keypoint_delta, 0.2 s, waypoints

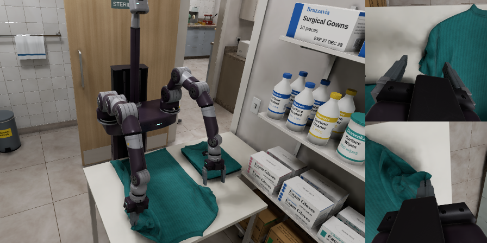R -119 941 751, -8 98 -20, -85 -17 -49, 3. L 262 906 1012, 10 94 -32, -95 0 -30, 94. Base. Camera 1815, 5 48 87, 99 -10 0

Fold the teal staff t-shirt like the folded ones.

R499500500495499497503501502 B500500500
